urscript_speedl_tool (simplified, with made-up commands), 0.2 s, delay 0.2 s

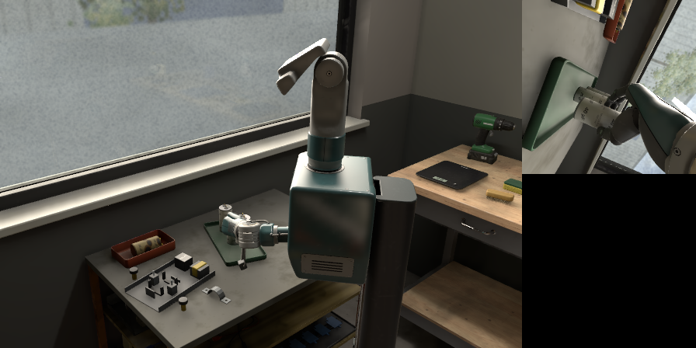R -57 869 1551, 34 37 86, -93 0 37, 40, tips 17 18 125, 23 72 125, 6 73 125, -10 40 59, -21 40 54. Base. Camera 1800, 0 39 92, 100 -1 0

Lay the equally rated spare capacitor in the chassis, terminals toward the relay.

speedl(in_tool([0.060, 0.089, -0.159, -0.01, 0.89, 0.20]), a=5)
rq_move(187)
set_thumb([0.000, 0.000, 0.000])
set_index([0.000, 0.000, 0.000])
set_middle([0.000, 0.000, 0.000])
set_ring([0.000, 0.000, 0.000])
set_little([-0.002, 0.004, -0.005])
set_base([0.000, 0.000, 0.00])
